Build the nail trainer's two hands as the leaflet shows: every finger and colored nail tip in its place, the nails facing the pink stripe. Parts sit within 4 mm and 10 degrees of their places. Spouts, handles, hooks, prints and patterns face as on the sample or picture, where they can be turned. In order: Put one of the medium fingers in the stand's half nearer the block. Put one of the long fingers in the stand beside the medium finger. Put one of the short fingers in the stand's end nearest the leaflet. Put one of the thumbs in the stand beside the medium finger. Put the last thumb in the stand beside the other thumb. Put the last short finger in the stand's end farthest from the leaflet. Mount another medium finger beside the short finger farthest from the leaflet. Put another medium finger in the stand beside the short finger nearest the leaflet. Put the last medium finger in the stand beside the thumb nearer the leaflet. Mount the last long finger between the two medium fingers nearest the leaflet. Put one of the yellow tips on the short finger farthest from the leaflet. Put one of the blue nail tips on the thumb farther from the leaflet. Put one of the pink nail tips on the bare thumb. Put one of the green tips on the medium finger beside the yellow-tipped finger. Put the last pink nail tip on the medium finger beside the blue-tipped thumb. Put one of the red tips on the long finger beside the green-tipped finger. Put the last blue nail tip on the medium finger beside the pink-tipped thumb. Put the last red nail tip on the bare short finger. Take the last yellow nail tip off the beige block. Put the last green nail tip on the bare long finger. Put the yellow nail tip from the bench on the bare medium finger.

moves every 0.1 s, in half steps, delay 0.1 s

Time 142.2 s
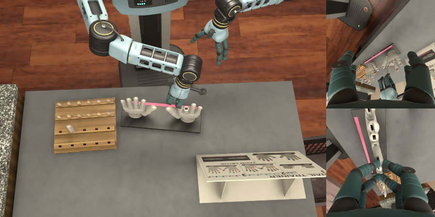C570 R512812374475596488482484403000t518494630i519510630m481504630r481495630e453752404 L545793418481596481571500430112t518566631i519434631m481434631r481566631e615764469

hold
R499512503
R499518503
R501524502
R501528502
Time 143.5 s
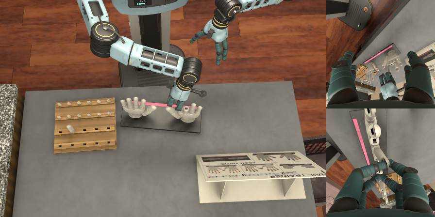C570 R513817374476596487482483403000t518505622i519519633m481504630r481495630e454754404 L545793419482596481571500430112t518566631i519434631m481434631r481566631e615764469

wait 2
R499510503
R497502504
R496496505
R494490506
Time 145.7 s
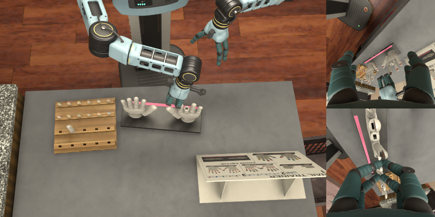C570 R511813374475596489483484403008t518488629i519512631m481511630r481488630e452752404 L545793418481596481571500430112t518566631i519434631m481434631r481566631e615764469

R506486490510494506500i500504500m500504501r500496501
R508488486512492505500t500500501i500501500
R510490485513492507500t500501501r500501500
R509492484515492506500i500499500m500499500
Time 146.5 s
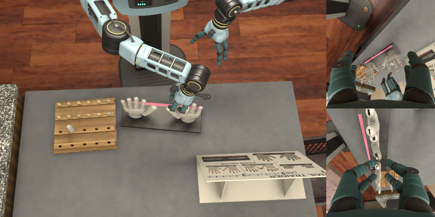C570 R514810370470595500490497401018t518483631i519517632m481517631r481483631e466756409 L545793418482597481571500430112t518566631i519434631m481434631r481566631e615764469

hold
hold
hold
hold
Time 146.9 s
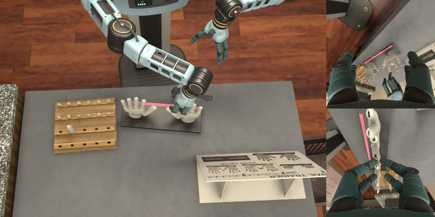C570 R515810369469595501491498400016t518484631i519516631m481516631r481484631e467756410 L545793418481596481571500430112t518566631i519434631m481434631r481566631e615764469

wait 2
R498506505
R498514505
R498518505
R498516505
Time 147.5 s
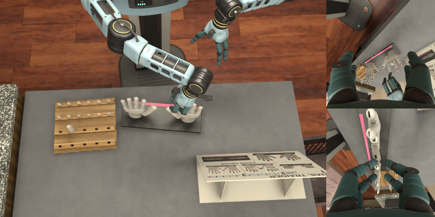C570 R515811369469595501491498400016t518484631i519516631m481516631r481484631e467757409 L545793418481596481571500430112t518566631i519434631m481434631r481566631e615764469

hold
hold
hold
Rt500504500i500496500m500496500r500505500
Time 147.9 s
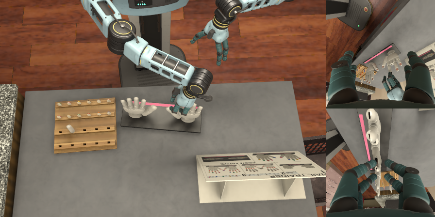C570 R515813370469595501491498400016t518484631i519516631m481516631r481484631e467758409 L545793418481596481571500430112t518566631i519434631m481434631r481566631e615764469

R496500502
Rt500504500m500496500
Rt500504500i500496500m500496500r500505500
Rt500499500i500496500m500496500r500505500
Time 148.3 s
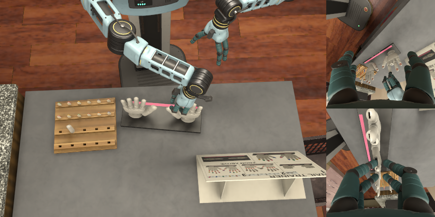C570 R515813370469595501491498400008t518488631i519512631m481512631r481489631e467758409 L545793418481596481571500430112t518566631i519434631m481434631r481566631e615764469

Rt500499500m500496500
Ri500496500m500496500r500505500
Ri500496500m500496500r500504500
Ri500501500m500496500
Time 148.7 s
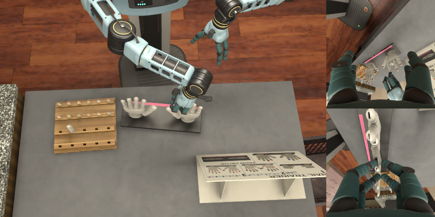C570 R515813369469595501491498400006t518487631i519509631m481508631r481494631e467758409 L545793418481596481571500430112t518566631i519434631m481434631r481566631e615764469

R496500505t500510496i500486493m500486493r500514493
Rt500517492i500477486m500476485r500524485
Rt500513494i500481490m500481489r500519488
Rt500513494i500480489m500481488r500520488
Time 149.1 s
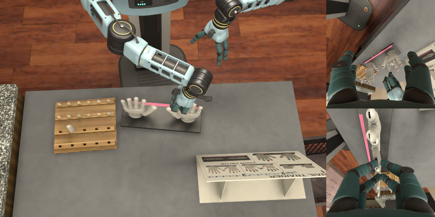C570 R515813370469595501491498400001t518489630i519507630m481506630r481495630e466758409 L545793418481596481571500430112t518566631i519434631m481434631r481566631e615764469

Rt500513494m500480488r500520488
Rt500514494i500479488m500479488r500521487
Ri500478487m500479487r500522486
Rt500515493i500477487m500478486r500523486
R492498507m500477486r500523485
R488500511t500516492i500476485m500476485r500524484
R484500516i500475485r500525484
R482502517t500517492i500474484m500475484r500526483
R487506514t500519490i500471481m500471480r500529480
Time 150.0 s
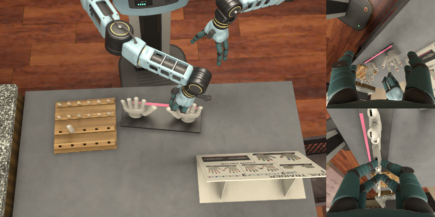C570 R514813371469595501491498400001t519490630i519507630m481505630r481495630e463756407 L545793418481596481571500430112t518566631i519434631m481434631r481566631e615764469

R491510509t500522488i500468477m500468476r500532476
R496514505t500524485i500465473m500465472r500535471
R499516503t500526484i500463471m500463470r500537469
R499516503
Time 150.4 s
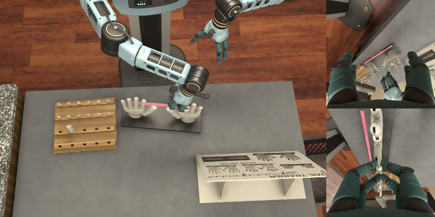C570 R513814372470595500491497400000t519490629i519506629m481505630r481496630e462756407 L545793418481596481571500430112t518566631i519434631m481434631r481566631e615764469

hold
hold
R499520503
R499528503
R499534503
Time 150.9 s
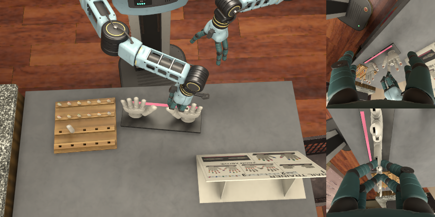C570 R513814372470595500491497400000t519490629i519506629m481505630r481496630e462757407 L545793418482596481571500430112t518566631i519434631m481434631r481566631e615764469

R499538503
hold
hold
hold
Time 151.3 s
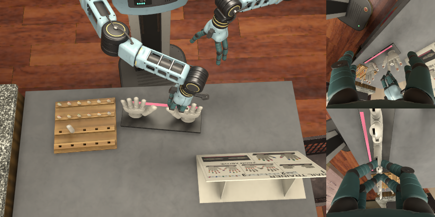C570 R513815372471596500491497400000t519490629i519507629m481505630r481496630e462758407 L545793419482596481571500430112t518566631i519434631m481434631r481566631e615764469

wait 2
R499514503t500513493i500479488m500479487r500521487
R499504503t500499500i500499500m500501500r500501500
R498500501t500498500i500502500m500502500r500498500
Rt500496500i500504500m500504500r500496500
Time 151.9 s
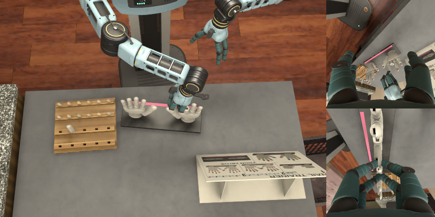C570 R513816372470596500491498400003t519489629i519509629m481507630r481495631e462758407 L545793418482597481571500430112t518566631i519434631m481434631r481566631e615765469

R497498504t500496501r500496500
R496492505i500502500m500502500
R493476504t500497501r500498500
R488454502i500502500m500504500r500497500
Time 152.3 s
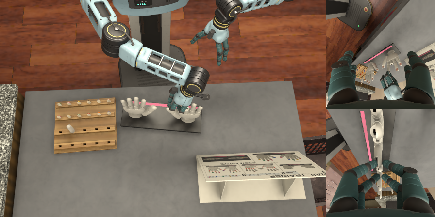C570 R513815372469595501491498400010t518486629i519512629m481510630r481491631e462757407 L545793418481596481571500430112t518566631i519434631m481434631r481566631e615764469

R476434502499504498500t500500501i500503501m500506500r500494500
R458424502498510496500t500500501i500504501r500494500
R429430500493526492500t500499501m500504500r500495500e415452478
R405446497489544488500i500501501m500501501r500499500e382454476
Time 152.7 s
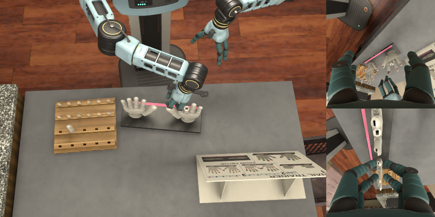C570 R510805372470596501488497401013t518485630i519514630m481515630r481486631e454751405 L545793418481596481571500430112t518566631i519434631m481434631r481566631e615764469

R392466495486560483500t500502500i500495499m500495499r500506499
R391482496485570481500t500499500i500501500m500501500r500499500
R396494498486574478500t500503500i500496499m500496499r500504499
R402502496488576479500t500500501i500502501m500502501r500497501
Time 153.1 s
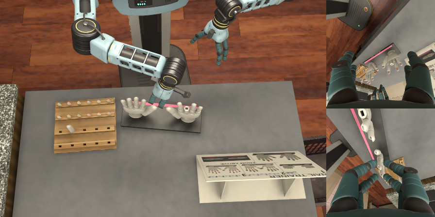C570 R494800371480598501458492410013t518485631i519514630m481514630r481487630e432746402 L545793418481596481571500430112t518566631i519434631m481434631r481566631e615764469

R407508496492576477500
R407512496495576478500t500499500
R408514494497576479500
R409516493497576479500
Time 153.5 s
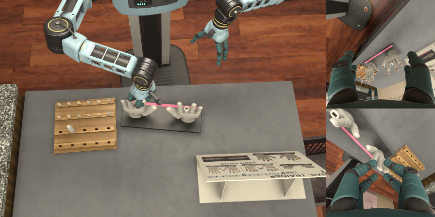C570 R479801371493600501424495436013t518485631i519515631m481515631r481485631e412747405 L545793418481596481571500430112t518566631i519434631m481434631r481566631e615764470

R411518492500574479500
R413520491503574480500e408518541
R412520489505574479500
R414520488507574480500
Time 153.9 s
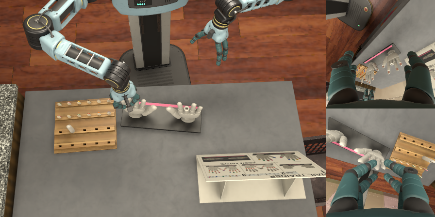C570 R465804369505600501404506472014t518485631i519515631m481515631r481485631e396750412 L545793418481596481571500430112t518566631i519434631m481434631r481566631e615764469

R414522485509574479500
R414522485512574480500
R414524485514574479500
R416524484516574480500
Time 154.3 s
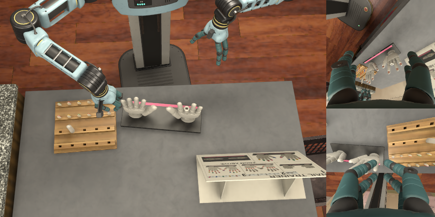C570 R451807367518598502403518514014t518485631i519515631m481515631r481485631e385755420 L545793418481596481571500430112t518566631i519434631m481434631r481566631e615764469

R415526483519572480500
R416528480521572480500
R415528478523572480500
R415530478525570479500
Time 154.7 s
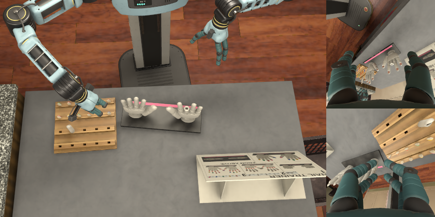C570 R438812364530595502419525554014t518485631i519515631m481515631r481485631e378760427 L545793418481596481571500430112t518566631i519434631m481434631r481566631e615764469

R415532478528570480500
R413536479528568480500e486510519
R410544477529564482500e491512512
R408552477525554484500
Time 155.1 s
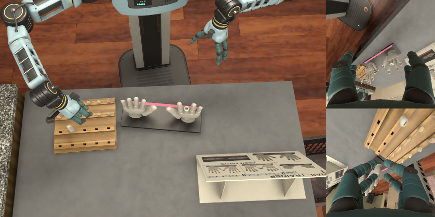C570 R425817360542591502449522583014t518485631i519515631m481515631r481485631e375762431 L545793418482597481571500430112t518566631i519434631m481434631r481566631e615764469

R422554483519540489500
R443550488512524493500
R468538495505512497500
R483526498
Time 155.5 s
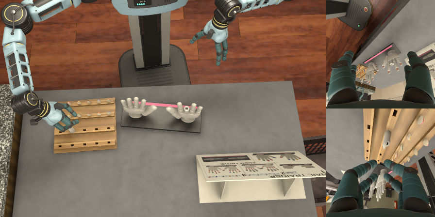C570 R412825357549587502470515594014t518485631i519515631m481515631r481485631e375765431 L545793418482597481571500430112t518566631i519434631m481434631r481566631e615764469

hold
R499506503
hold
hold
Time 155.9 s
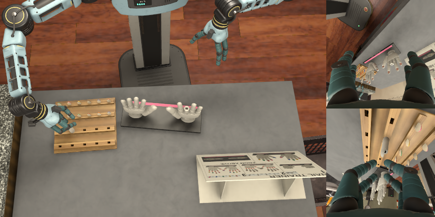C570 R411828357549587502471515595014t518485631i519515631m481515631r481485631e375765431 L545793418482597481571500430112t518566631i519434631m481434631r481566631e615764469

R501498502
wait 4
R504498503
R505498502
hold
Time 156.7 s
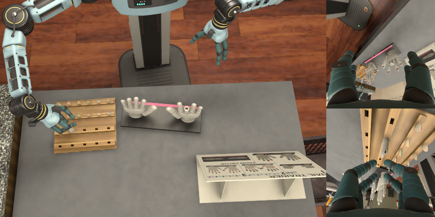C570 R411828357549587502471515595014t518485631i519515631m481515631r481485631e375765430 L545793418482597481571500430112t518566631i519434631m481434631r481566631e615764469

hold
hold
hold
R500512504500504500500
R502526504500508500500
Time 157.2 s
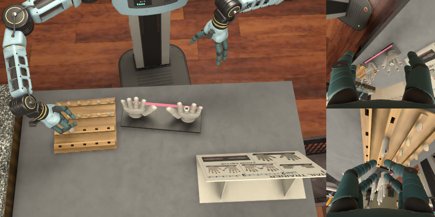C570 R412828356549587501471515595014t518485631i519515631m481515631r481485631e375765430 L545793418482597481571500430112t518566631i519434631m481434631r481566631e615764469

R502532504500508500500
R501530502t500504500i500495500m500495500r500505500
R499520503
Rt500504500i500495500m500495500r500505500
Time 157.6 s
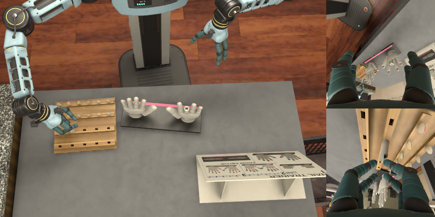C570 R412833356549587500475514596008t518487631i519512631m481512631r481487631e375767430 L545793418482597481571500430112t518566631i519434631m481434631r481566631e615764469

Rt500504500i500495500m500495500r500505500
R501500502t500504500i500495500m500495500r500505500
R501500502t500499500i500499500m500495500r500505500
Rt500505498i500491496m500492497r500508497
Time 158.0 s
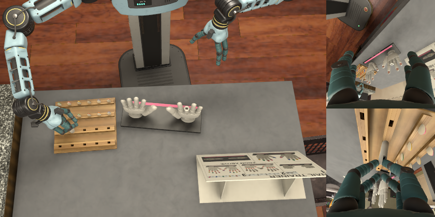C570 R412834357549587500475515596004t518489631i519509632m481507631r481492631e375767430 L545793418482597481571500430112t518566631i519434631m481434631r481566631e615764469

Rt500516491i500475485m500477486r500523486
R501498502t500526484i500463473m500466473r500535473
R501490502t500528482i500461469m500463469r500537469
R502478504t500526483
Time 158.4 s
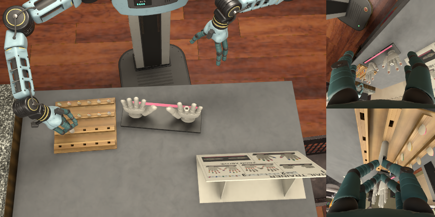C570 R412834356549587500475514596000t518492630i519507631m481504630r481495630e375767430 L545793418482597481571500430112t518566631i519434631m481434631r481566631e615764469

R502460504t500526484
R501448502m500465470
R499442503
R499446503
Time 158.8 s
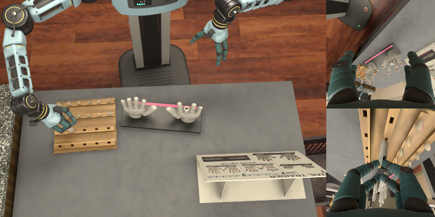C570 R412827357549587500475515596000t518492629i519507631m481504630r481495630e374765432 L545793418482597481571500430112t518566631i519434631m481434631r481566631e615764469

R501460502
hold
hold
hold
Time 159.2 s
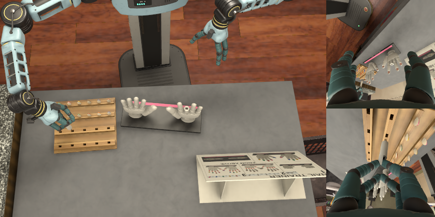C570 R412822356549587500475515596000t518492629i519507631m481504630r481495630e374764432 L545793418482597481571500430112t518566631i519434631m481434631r481566631e615764469

hold
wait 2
R512480505
R529460507
R564436513500502500500
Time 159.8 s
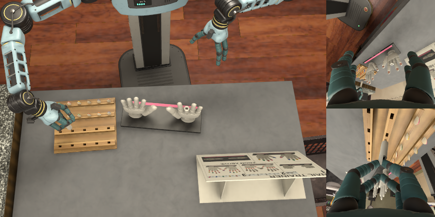C570 R413820357549587500475515596000t518492629i519507631m481504630r481495630e374764432 L545793418482597481571500430112t518566631i519434631m481434631r481566631e615764469

R597422520500504500500
R626418522500506500500e511470487
R643420524501506497500
R651426527501506497500
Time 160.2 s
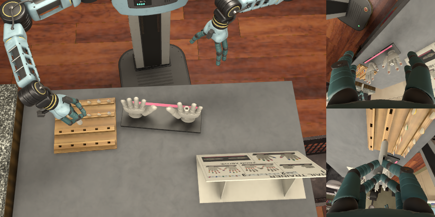C570 R431808359549587498477515596000t518492629i519507631m481504630r481495630e375760431 L545793418482597481571500430112t518566631i519434631m481434631r481566631e615764469

R657432528501508497500
R658438530501508497500
R660440529500508496500
R661446528500508496500
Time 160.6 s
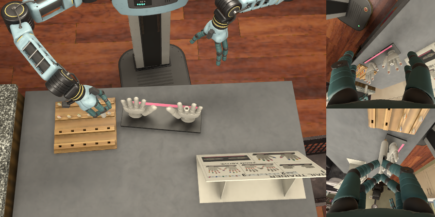C570 R456798363549587496482515597000t518492629i519507631m481504630r481495630e380755424 L545793418482597481571500430112t518566631i519434631m481434631r481566631e615764469

R663450527500508496500e571456443
R664454529500508496500t500525485i500461468
R664458529500506496500
R667464530500506496500
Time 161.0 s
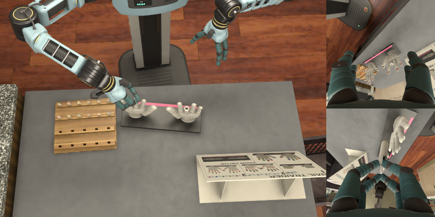C570 R482790366550586494486515598000t518492629i519507630m481504630r481495630e393748415 L545793418482597481571500430112t518566631i519434631m481434631r481566631e615764469

R666470528500508496500
R667482527500508496500
R666492528500508496500
R653512526500506496500e623482471
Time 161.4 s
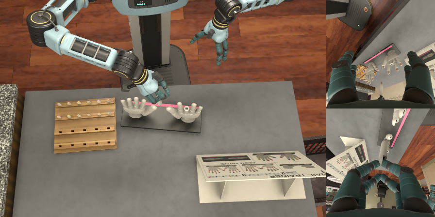C570 R509786370551586493490514598000t518492629i519507630m481504630r481495630e411743407 L545793418482597481571500430112t518566631i519434631m481434631r481566631e615764469

R631532522
R591554516
R553568510
R523570504
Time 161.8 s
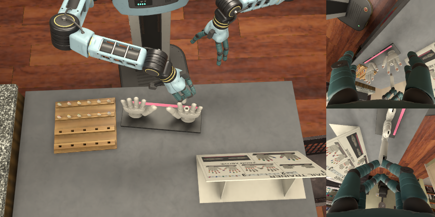C570 R527793373552585492492514599000t518492629i519507630m481504630r481495630e426743404 L545793418481596481571500430112t518566631i519434631m481434631r481566631e615764469

R507564501
R501548502499502498500
R501532502
hold
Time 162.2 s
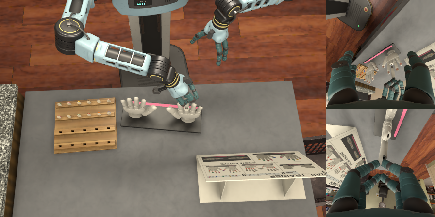C570 R528802373552585491492515599000t518492629i519507630m481504630r481495630e427746402 L545793418481597481571500430112t518566631i519434631m481434631r481566631e615764469

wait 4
R496498502
hold
hold
hold
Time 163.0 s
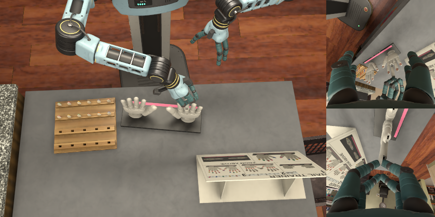C570 R528803373552585491493515599000t518492629i519507630m481504630r481495630e427747402 L545793418481596481571500430112t518566631i519434631m481434631r481566631e615764469

hold
R494500501
hold
hold
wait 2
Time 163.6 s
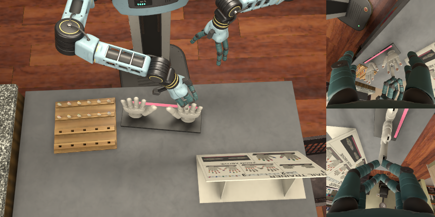C570 R528803372552585491493515599000t518492629i519507630m481504630r481495630e427747402 L545793418481596481571500430112t518566631i519434631m481434631r481566631e615764469

R501504502
R504508503501502502500
R504512503
R501512502
R498514501
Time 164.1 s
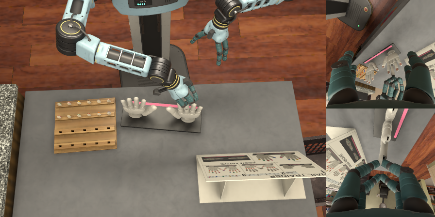C570 R528805373552585491493514599000t518492629i519507630m481504630r481495630e428747402 L545793418481596481571500430112t518566631i519434631m481434631r481566631e615764469

R496514502
R496510502t501525485i499461467
R496510502
hold
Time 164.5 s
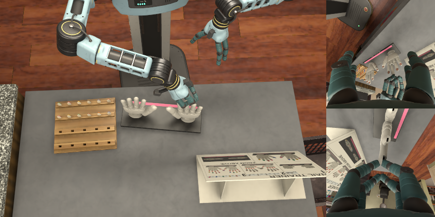C570 R528806373552585491493515599000t518492630i519507630m481504630r481495630e428748402 L545793418481596481571500430112t518566631i519434631m481434631r481566631e615764469

hold
R500514500
R500520500
R500526500
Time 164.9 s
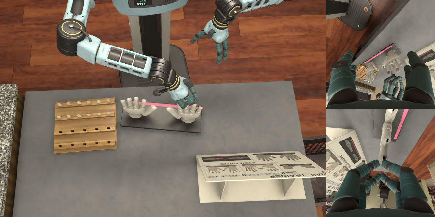C570 R528806372552585491493515599000t519492630i519507630m481504630r481495630e428748402 L545793418481596481571500430112t518566631i519434631m481434631r481566631e615764469

R498528501
R499528503
Rt500527484i500463470
hold
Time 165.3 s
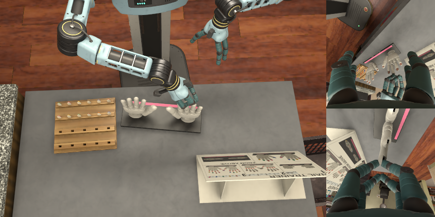C570 R528807372552585490493515599000t519491630i519506630m481504630r481495630e429748402 L545793419482596481571500430112t518566631i519434631m481434631r481566631e615764469

R501522502
hold
hold
hold
R501526502
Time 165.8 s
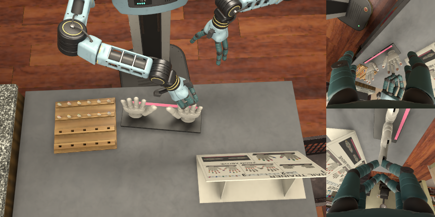C570 R528808372551585490493515599000t518491630i519506630m481504630r481495630e429748402 L545793418482596481571500430112t518566631i519434631m481434631r481566631e615764469

R502532504
R502538504
R502540504
R502536504
hold
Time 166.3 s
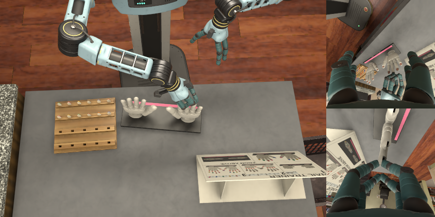C570 R529810372551585490493515599000t518491630i519506630m481504630r481495630e429749402 L545793419482596481571500430112t518566631i519434631m481434631r481566631e615764469

hold
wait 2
R499514503t500514493i500479488m500480488r500521488
R498502501t500501500i500500501m500501500r500501500
R498500501t500498500i500502500m500502500r500498500
